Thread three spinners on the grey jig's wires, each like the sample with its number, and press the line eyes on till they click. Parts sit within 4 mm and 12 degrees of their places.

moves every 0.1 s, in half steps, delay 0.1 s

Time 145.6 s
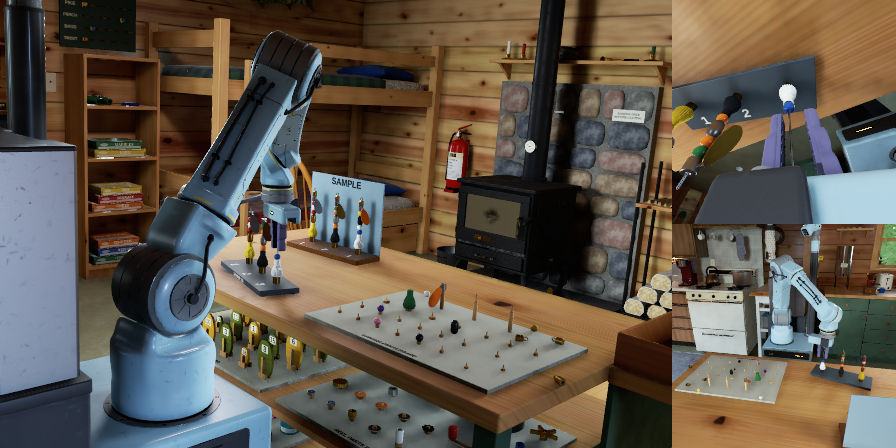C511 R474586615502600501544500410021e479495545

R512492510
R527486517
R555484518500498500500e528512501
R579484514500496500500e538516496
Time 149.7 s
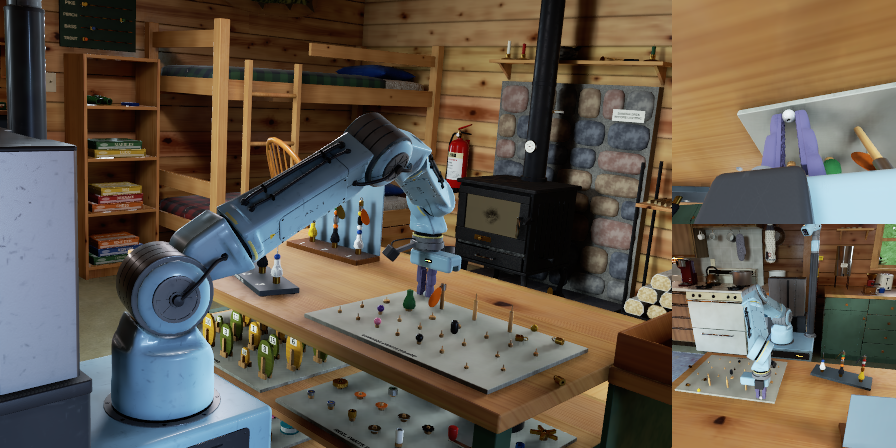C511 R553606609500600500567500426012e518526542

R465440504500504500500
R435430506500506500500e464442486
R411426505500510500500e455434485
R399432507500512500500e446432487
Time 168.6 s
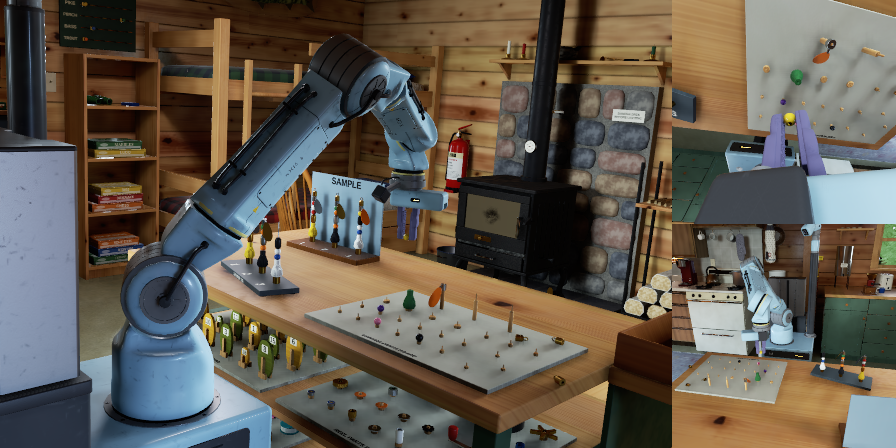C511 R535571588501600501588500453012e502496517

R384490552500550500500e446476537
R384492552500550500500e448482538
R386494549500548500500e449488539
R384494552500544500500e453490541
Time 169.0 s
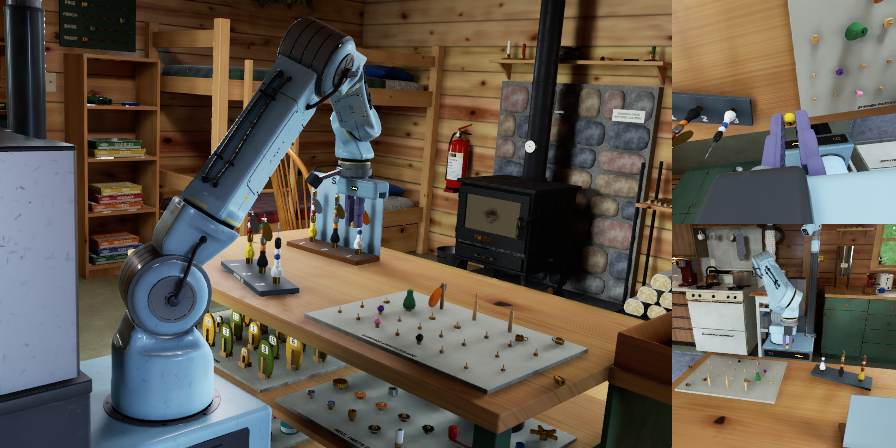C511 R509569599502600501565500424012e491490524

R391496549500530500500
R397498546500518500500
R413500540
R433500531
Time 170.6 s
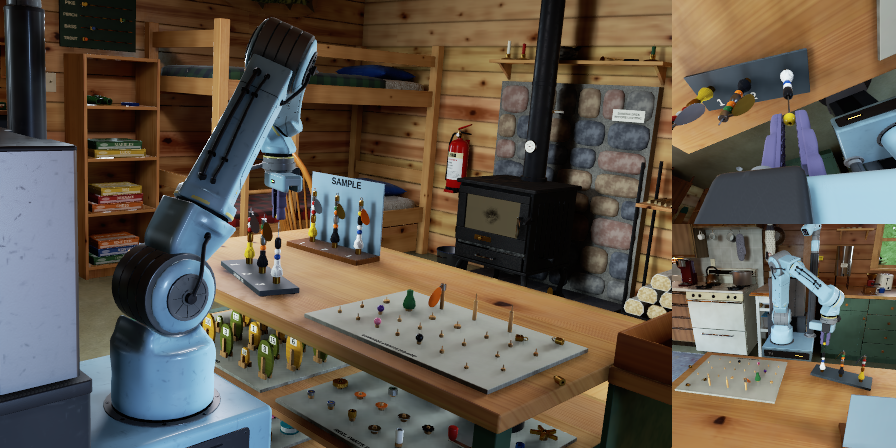C511 R474570615502600501544500410012e477490539

R500526500
R500538500e512512510
R500538500e514512511
R500528500e509508508
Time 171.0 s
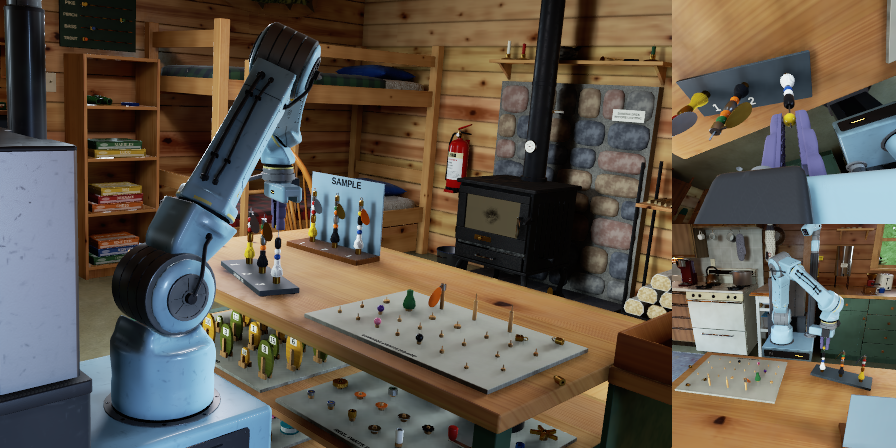C511 R474577615502600501544500410012e479492541

Re502504504
R500504500
hold
hold
R500500500500500500509
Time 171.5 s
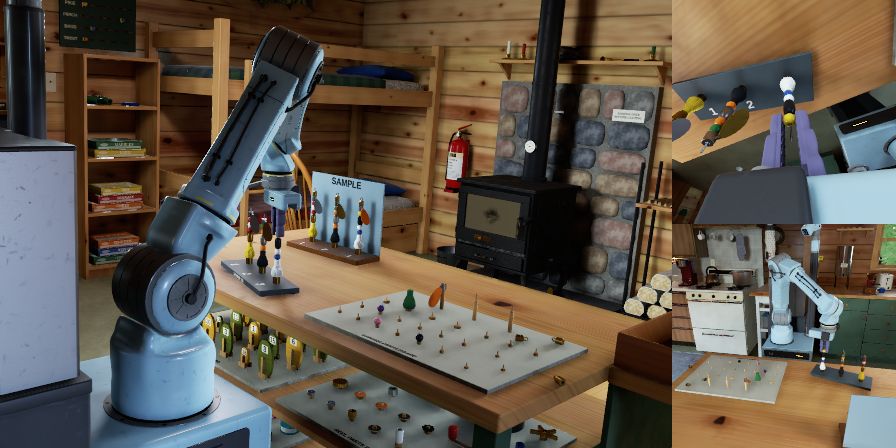C511 R474579615502600501544500410012e480493542

hold
hold
hold
R499500502
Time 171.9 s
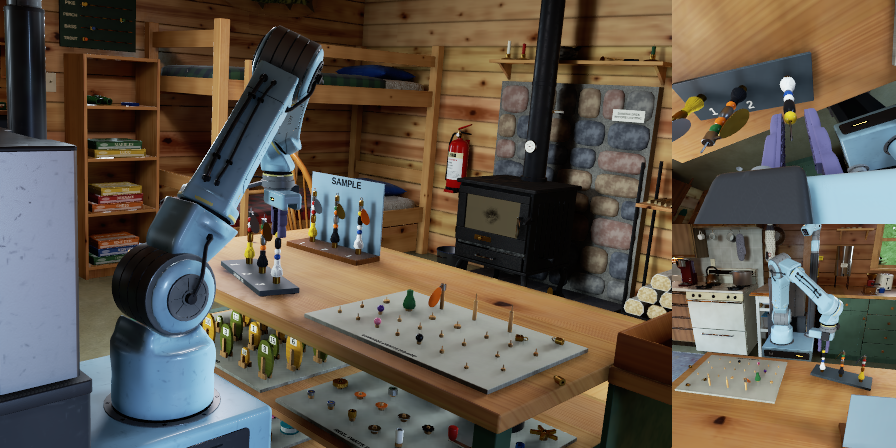C511 R474579615502600501544500410021e480493542

R498500503
R498490503
R499472502
R506448499
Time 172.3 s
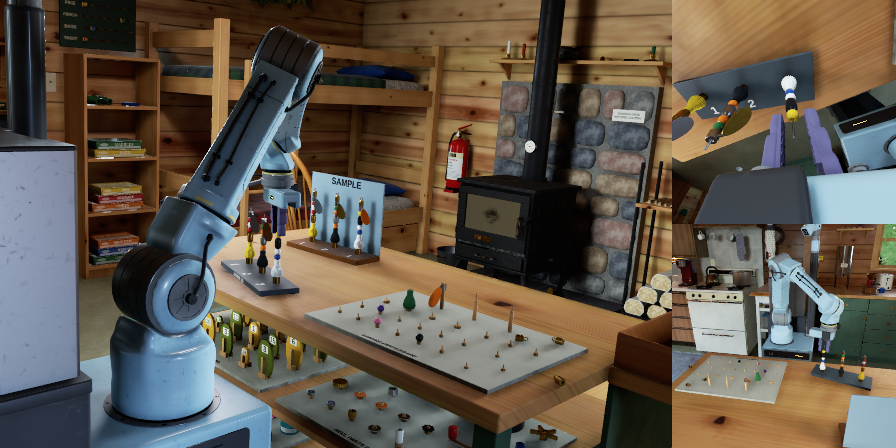C511 R474578616502600501545500410021e480493542

R519422496
R546420487
R579442477500498500500
R607474469499496502500e537500464
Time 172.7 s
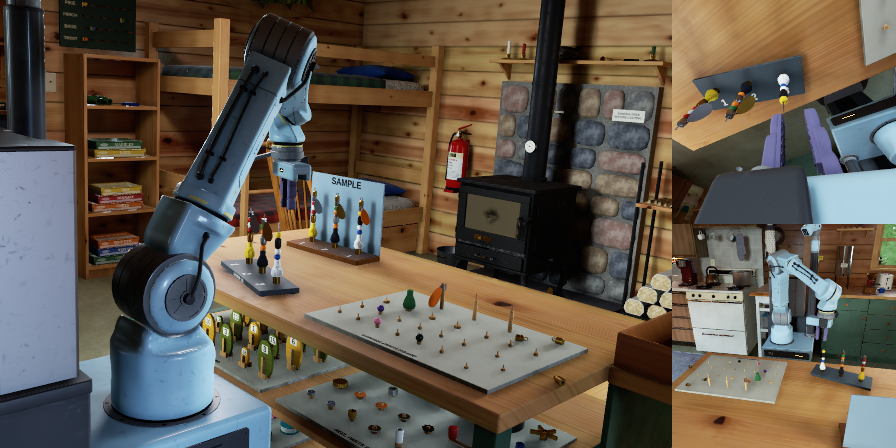C511 R480563614502600501545500411021e478489536

R620498465499496502500e550508470
R625518463499496502500e551514476
R620530465500494500500e552520481
R618540464
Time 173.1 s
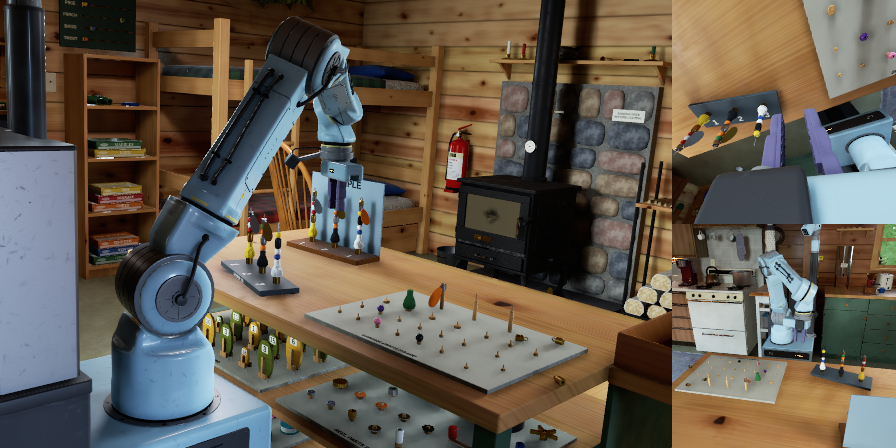C511 R506563606501600501548500412021e487490530

R618544464500496500500
R614546466499496502500
R614554466499496502500
R610556468500496500500
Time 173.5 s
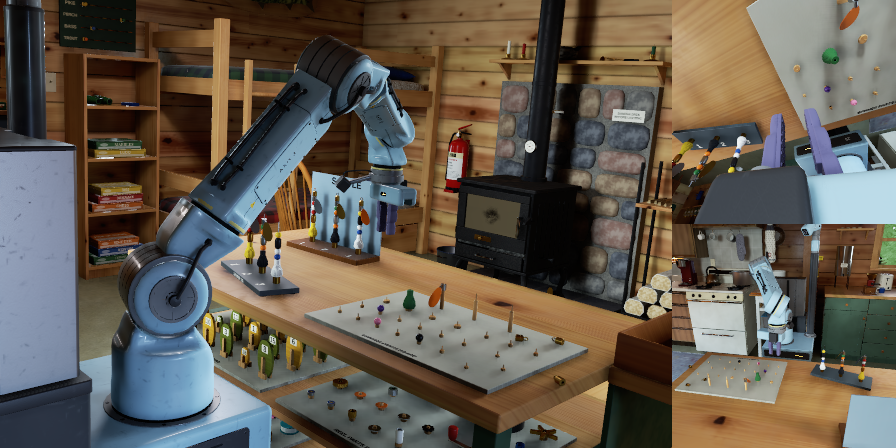C511 R532573598500600500551500414021e499497527

R602556470500496500500e559550493
R588552473e554548494
R573548478e543542496
R547536485
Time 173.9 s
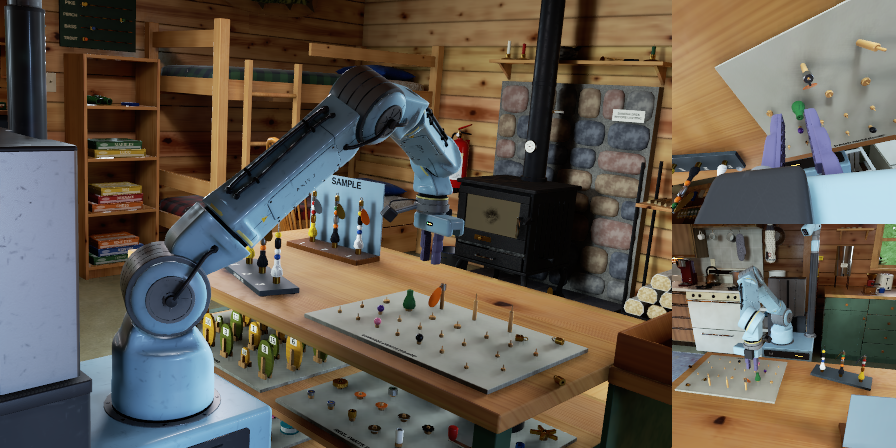C511 R553585592499600500553500415021e512507526

R529526492
R517516496
hold
hold
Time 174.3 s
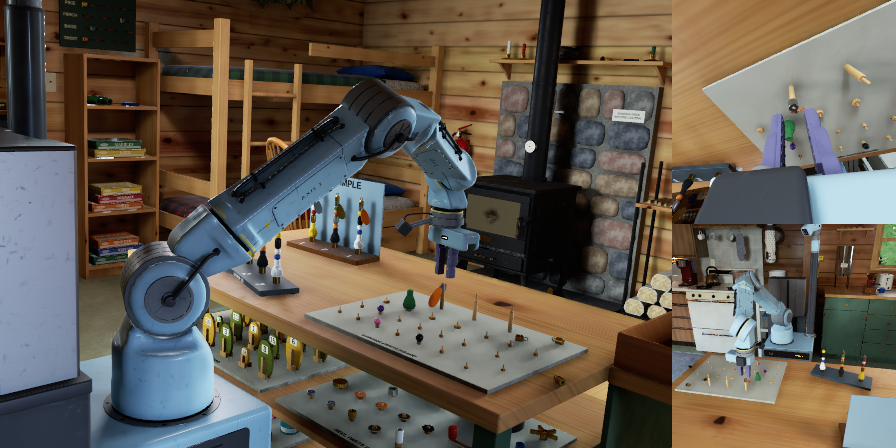C511 R559590590500600500553500415021e516512526

hold
R499506497
R500514493
R499524494
R499528497
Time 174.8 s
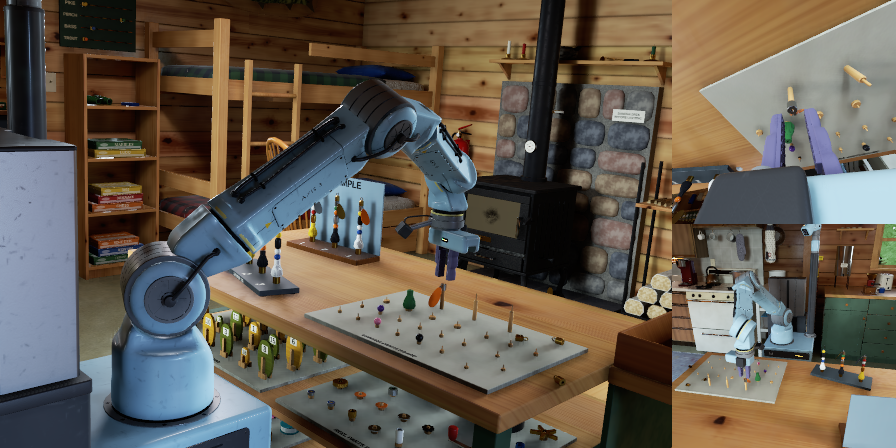C511 R559591590500600500553500415021e517513526

R500524500
R501512498
R501506498
hold
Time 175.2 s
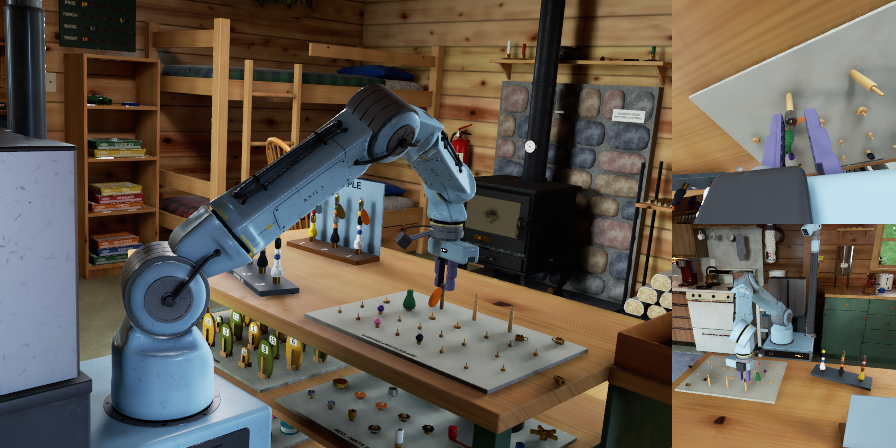C511 R559596589500600500553500415021e518514526

R500500500500500500488
hold
R500500500
hold
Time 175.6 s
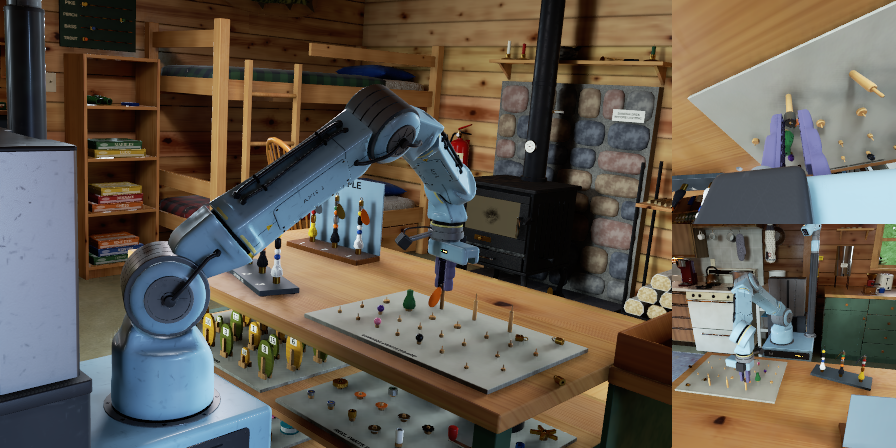C511 R559596589500600500553500415011e518514526

hold
R500500500500500500497
hold
hold
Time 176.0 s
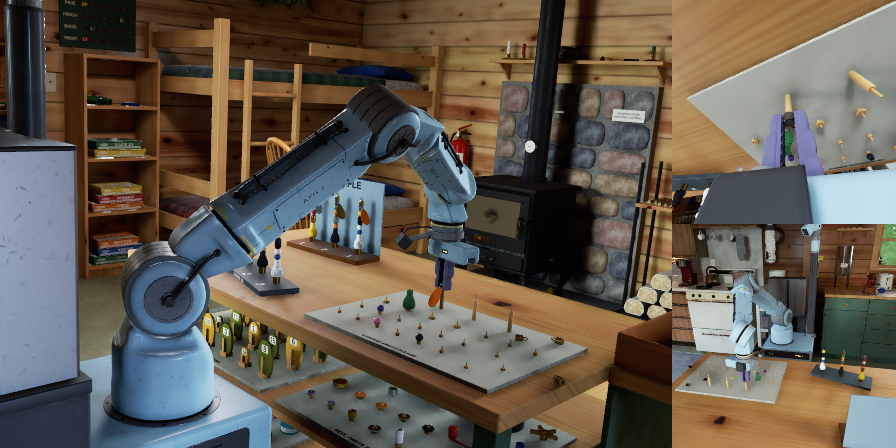C511 R559596589500600500553500415011e518514526

R500484500
R498464499
R493446503500498500500
R481438507500492500500
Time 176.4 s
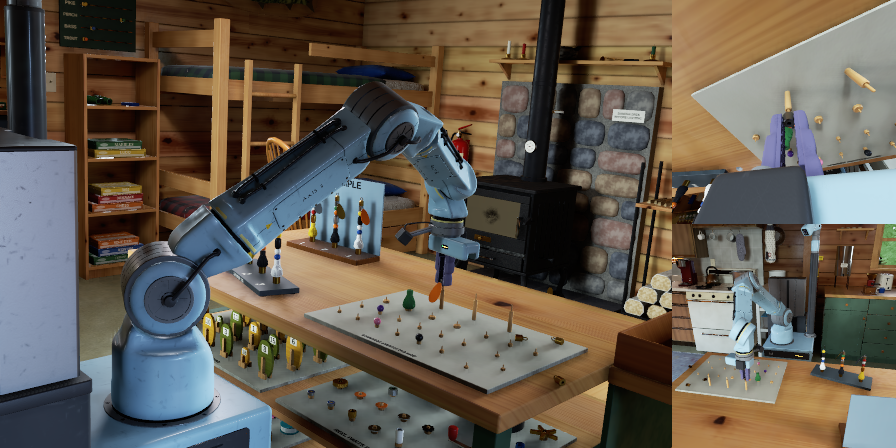C511 R559592589500600500553500415011e517513525

R450438516500478500500e471464493
R417444526500462500500e464460494
R397454532500448500500
R388464535500440500500
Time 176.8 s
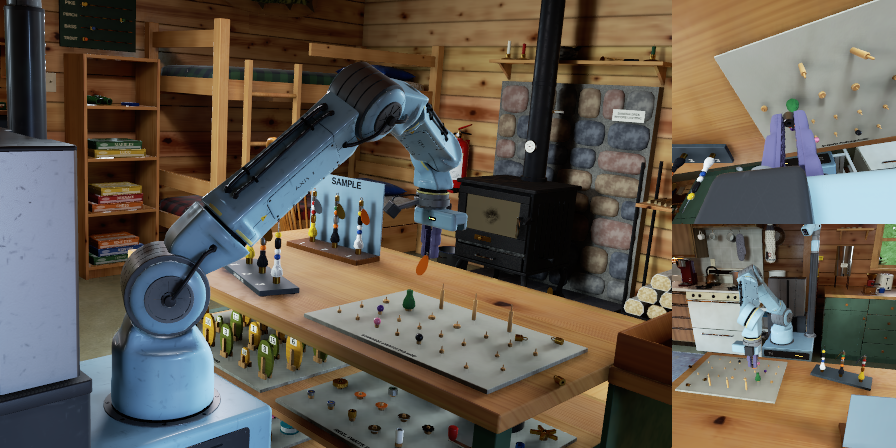C511 R548579592500600500566500425011e510505524

R388470535500438500500
R384474538499436502500
R382478536499438502500e468482513
R382480536500438500500e471486515
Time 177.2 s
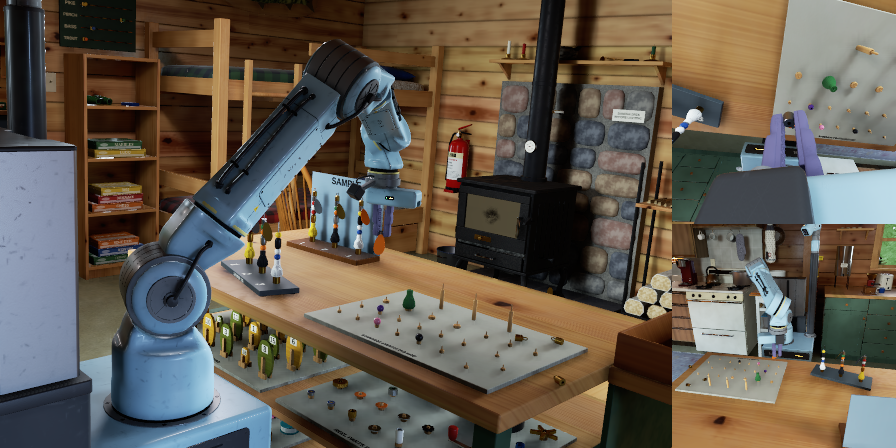C511 R524572600500600500593500462011e501498526

R382484536500438500500
R384486538499440502500
R390490535499450502500
R394492532500460500500
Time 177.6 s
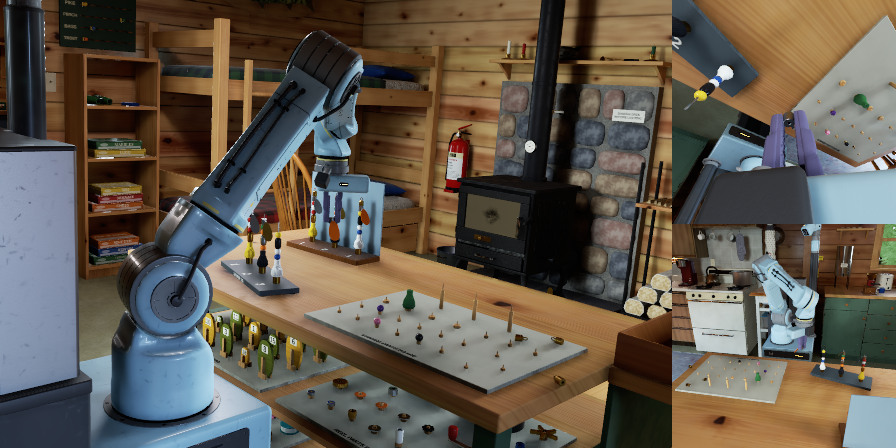C511 R498569608500600499600500507011e494495530

R412496527502476501500
R435498520e485504524
R455500514e491504518
R473500509e494502513
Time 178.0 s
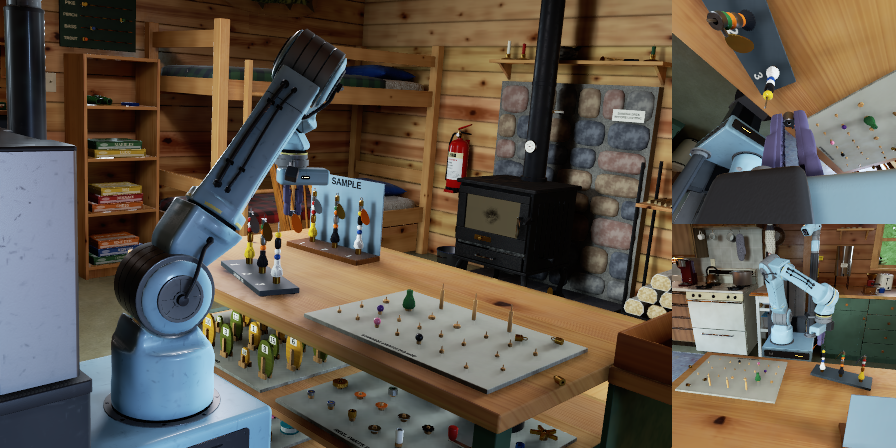C511 R479568614500600500596500527011e489495536

R488500504
R497500501500500500500
R500500500
hold
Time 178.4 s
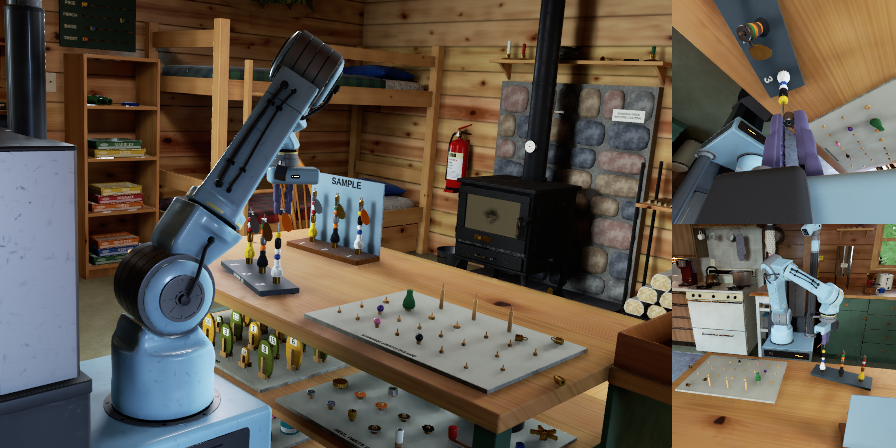C511 R475568615500600500596500527011e488495538

R500502500
R494506491500504500500
R491510485500506500500
R493510489500504500500
R498508496
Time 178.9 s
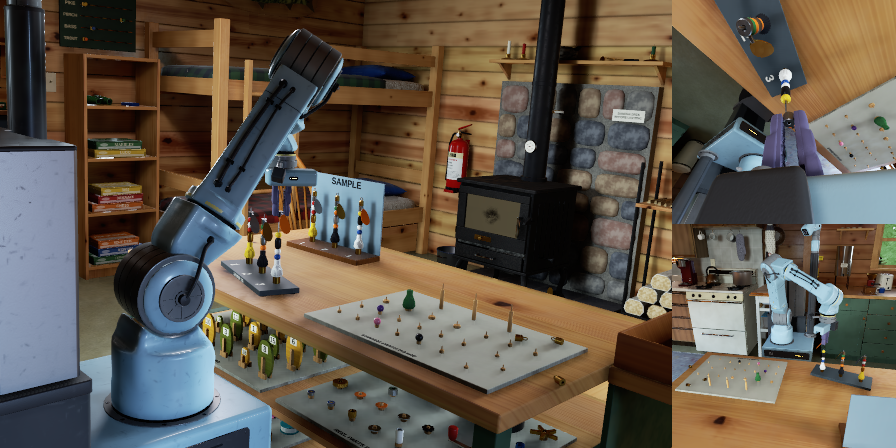C511 R474569614500600500597500524011e487494537

R500510500
R498514499
R498526499
R498536499
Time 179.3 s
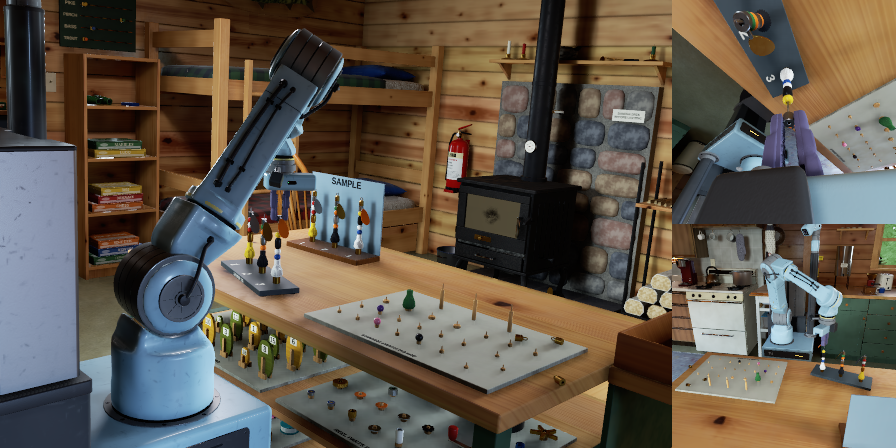C511 R474571613500600500597500524011e488495537

R498526499
hold
R498500499
hold
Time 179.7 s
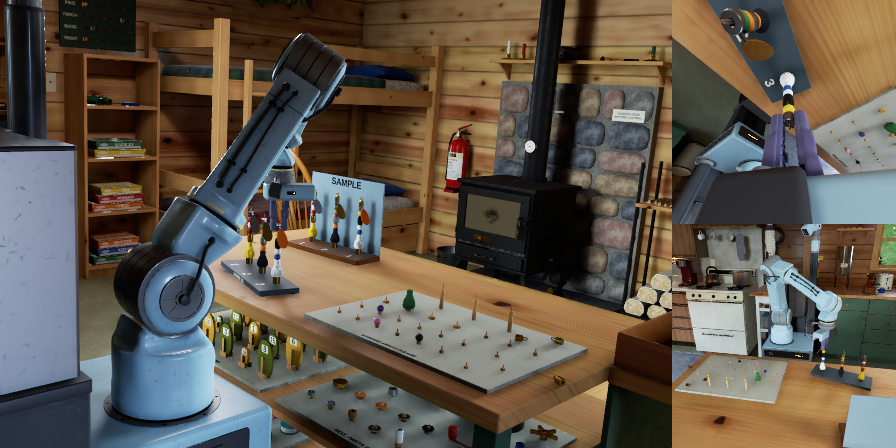C511 R474576613500600500597500524011e489496539

R498500499500500500510
hold
hold
hold
R501498498
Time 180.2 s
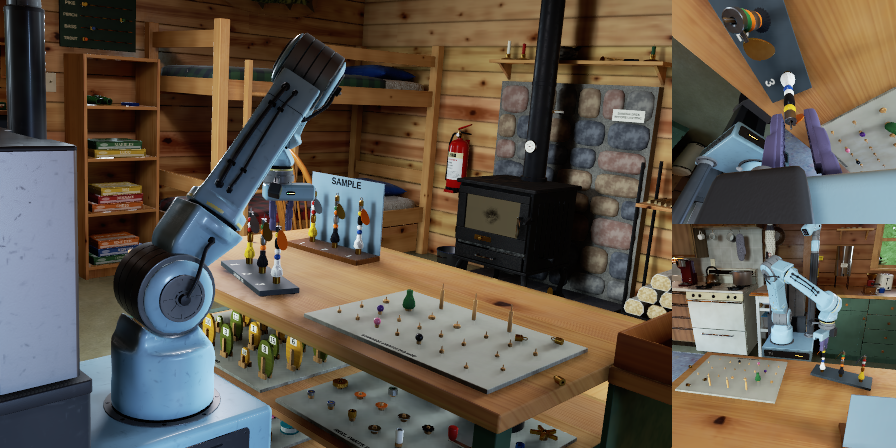C511 R473576613500600500597500524021e489496539

R502492485
R506486468
R527484451500496500500
R555488436500492500500e516480434
